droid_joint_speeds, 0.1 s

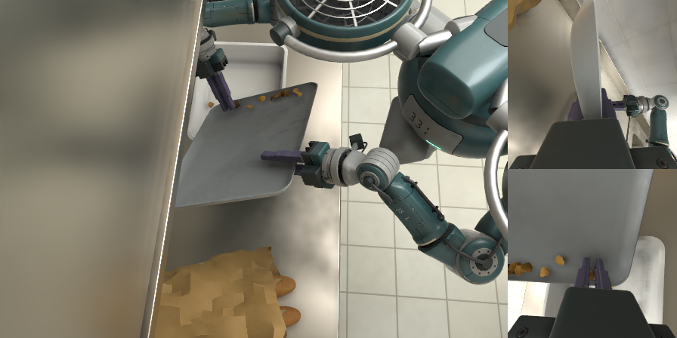R joints 43 63 -20 47 92 -106 -65, 319 -402 1032, 8 58 -81, 68 -62 -38, 7. L joints 71 9 -65 102 52 -60 96, 382 -163 1185, 40 -76 -52, -6 -59 81, 18. Torso joints 664. Camera 620 149 2055, -21 -34 -92, -76 64 -6

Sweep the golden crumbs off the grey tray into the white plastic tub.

[-0.41, 0.09, 0.13, 0.11, 0.15, 0.16, -0.12, 0.89, 0.01, 0.00, 0.00, -0.01, 0.00, 0.01, -0.01, 0.84, 0.000]
